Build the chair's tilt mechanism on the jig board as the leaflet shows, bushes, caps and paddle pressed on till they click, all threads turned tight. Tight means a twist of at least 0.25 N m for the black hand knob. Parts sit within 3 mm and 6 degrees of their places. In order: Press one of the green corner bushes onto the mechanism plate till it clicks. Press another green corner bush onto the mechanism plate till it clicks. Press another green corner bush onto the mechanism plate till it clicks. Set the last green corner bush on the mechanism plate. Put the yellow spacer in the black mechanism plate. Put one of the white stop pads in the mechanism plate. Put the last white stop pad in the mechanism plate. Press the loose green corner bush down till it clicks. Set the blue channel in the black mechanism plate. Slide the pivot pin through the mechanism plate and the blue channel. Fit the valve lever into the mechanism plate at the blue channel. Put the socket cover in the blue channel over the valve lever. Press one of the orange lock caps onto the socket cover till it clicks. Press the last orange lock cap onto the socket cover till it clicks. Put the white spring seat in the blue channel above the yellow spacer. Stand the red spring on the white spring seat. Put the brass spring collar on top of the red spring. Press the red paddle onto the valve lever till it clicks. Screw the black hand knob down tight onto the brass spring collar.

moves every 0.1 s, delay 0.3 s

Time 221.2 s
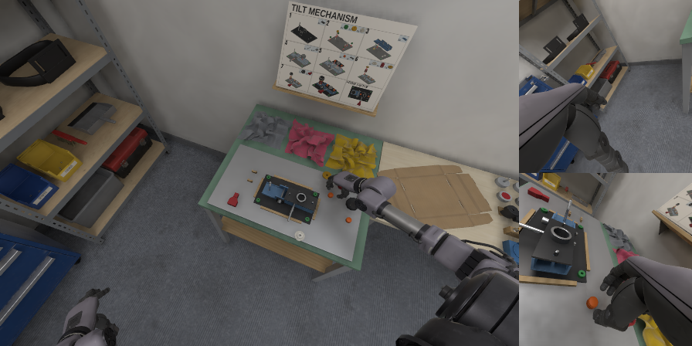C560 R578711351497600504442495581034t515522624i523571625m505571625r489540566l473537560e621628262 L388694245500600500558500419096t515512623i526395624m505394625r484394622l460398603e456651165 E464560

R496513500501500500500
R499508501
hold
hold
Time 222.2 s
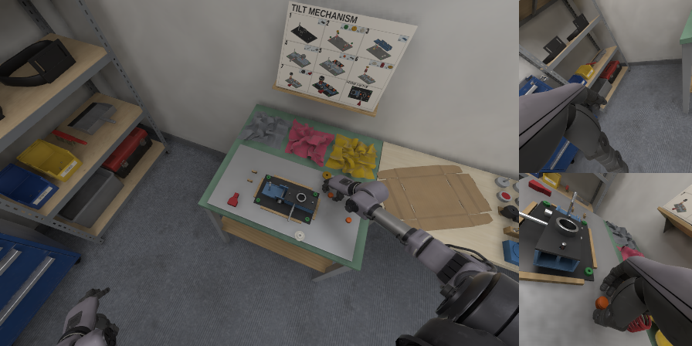C560 R576718351497600504442494581031t515523624i523570625m505569625r489540566l473537560e615634261 L388694245500600500558500419096t515512623i526395624m505394625r484394622l460398603e456651165 E464560

Ri500499500m500499500
Rt500506499i500497499m500498499r500500498l500500499
Rt501510497i500496498m500497498r500500497l500500497
hold
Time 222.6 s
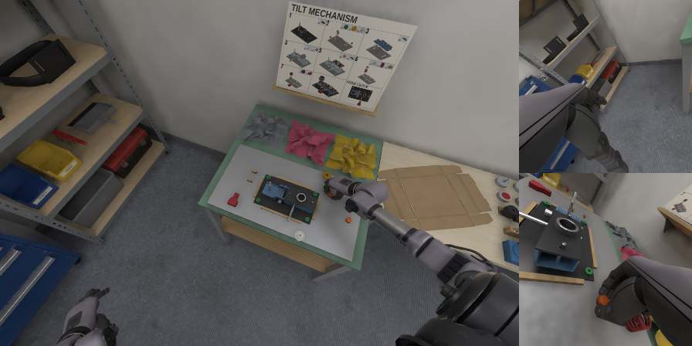C560 R576718351497600505442494581017t515530624i522562625m505562626r489540566l473537560e615634261 L388694245500600500558500419096t515512623i526395624m505394625r484394622l460398603e456651165 E464560

R499498500t501510497i500494499m500495498r500500497
R496486500t501509498m500494498r500500497l500500498
R491474499l500500498
R477470498r500500497l500500498
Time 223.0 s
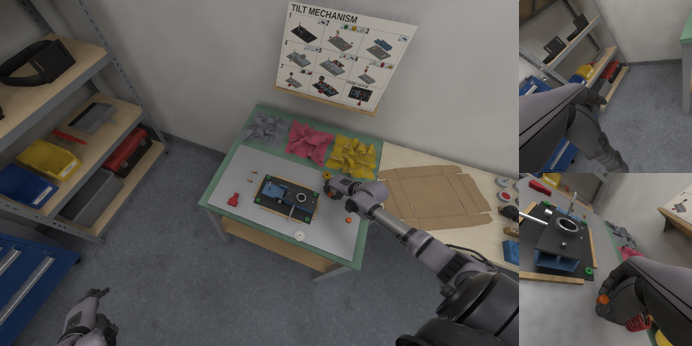C560 R576718351497600505442494581014t515532624i522561625m505562625r489540564l473537557e615634261 L388694245500600500558500419096t515512623i526395624m505394625r484394622l460398603e456651165 E464560

R462472497l500500498
R453478496t501510497m500496498r500501497l500501498
R450481496t501511496m500495498l500501498
R449483496t501512496i500494498r500501498l500501498
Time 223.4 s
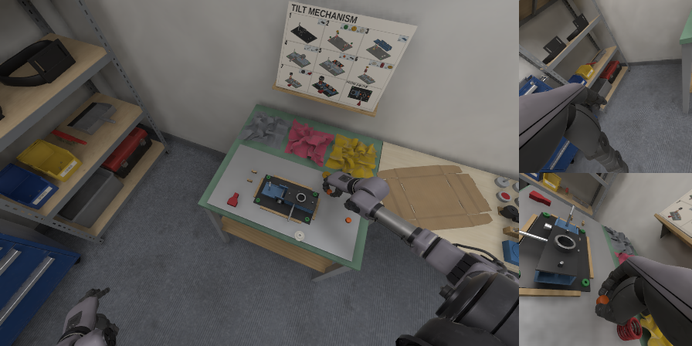C560 R571709350497600505442494581013t515532624i522560625m505561625r489540560l473537555e618631260 L388694245500600500558500419096t515512623i526395624m505394625r484394622l460398603e456651165 E464560

R449484496t501512496m500494498r500501498
R450488496l500501499
R454494496r500501499l500501499
R468506497r500501499
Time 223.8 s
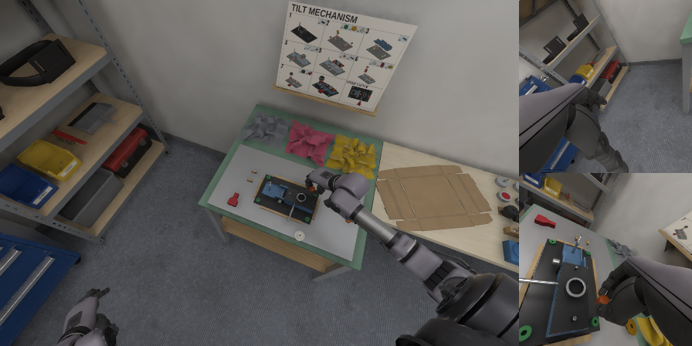C560 R550700349497600505442494581013t515532624i522560626m505561625r488541557l473538553e606640257 L388694245500600500558500419096t515512623i526395624m505394625r484394622l460398603e456651165 E464560

R484516499
R495513500
R498505500
hold
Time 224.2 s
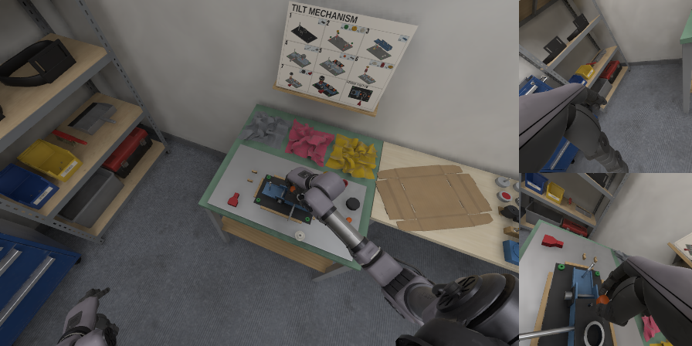C560 R531698347497600505442494581013t515532624i522560625m505562625r488542556l472539551e587650254 L388693245500600500558500419096t515512623i526395624m505394625r484394622l460398603e456651165 E464560

hold
hold
hold
hold
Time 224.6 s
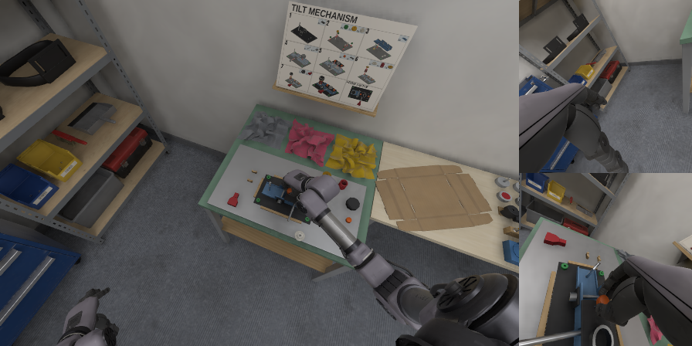C560 R530701347497600505442494581013t515532624i522560625m505562625r488543555l472539551e584651254 L388694245500600500558500419096t515512623i526395624m505394625r484394622l460398603e456651165 E464560

R501502499
R502503497
R502503498
R500503499
R500504500
R500504500
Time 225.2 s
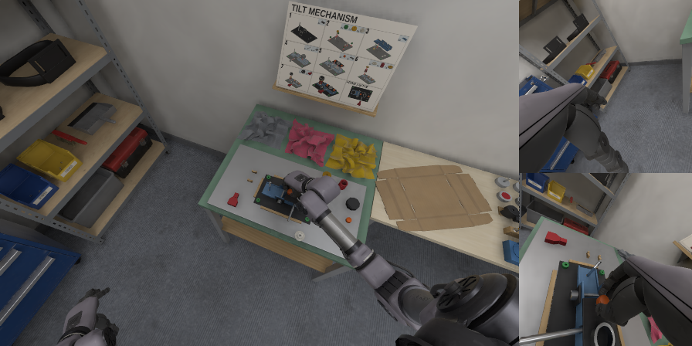C560 R530702346497600505442494581013t515532624i522560625m505562625r488543555l472539551e584650253 L388694245500600500558500419096t515512623i526395624m505394625r484394622l460398603e456651165 E464560

hold
hold
hold
R500503500
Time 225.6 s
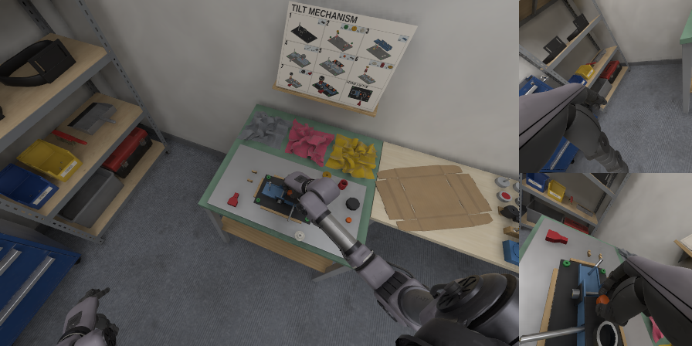C560 R530704346497600505442494581013t515532624i522560625m505562625r488543555l472539551e584651253 L388694245500600500558500419096t515512623i526395624m505394625r484394622l460398603e456651165 E464560

R500505500
hold
R500501500
hold
hold
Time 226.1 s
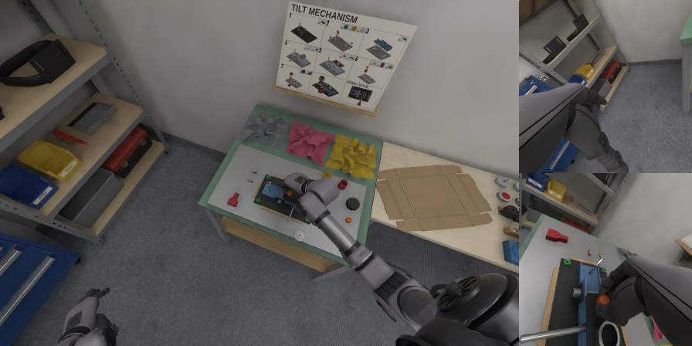C560 R530705346497600505442494581013t515532624i522560625m505562625r488543555l472539551e583651253 L388694245500600500558500419096t515512623i526395624m505394625r484394622l460398603e456651165 E464560

Rt501509498i500495498m500495498l500501500
Rt500503499i500498499m500498499
Rt500499500i500501500m500501500l500499500
Rl500499500
Ri500501500m500501500
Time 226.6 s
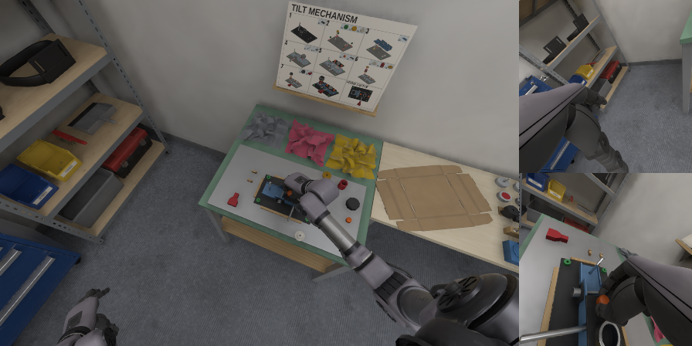C560 R530705346497600505442494581013t515532624i522560625m505562625r488543555l472539551e583651253 L388694245500600500558500419096t515512623i526395624m505394625r484394622l460398603e456651165 E464560

Rt500499500i500501500m500501500
Rt500497500i500503500m500503500
Rt500493500i501509500m500506500r500499503l500499502
Ri501508500r500499505l500499505
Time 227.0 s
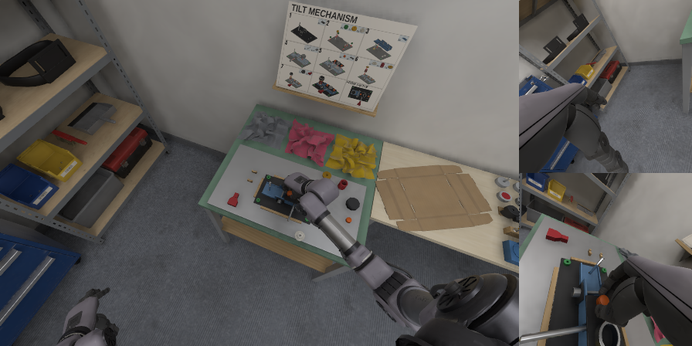C560 R530705346497600505442494581016t515530624i522561625m505563625r488543555l472539551e583651253 L388694245500600500558500419096t515512623i526395624m505394625r484394622l460398603e456651165 E464560

Rt500497500i500505500r500499505l500500506
Rr500499506l500499505
Rr500499505l500499504
R500499500r500499505
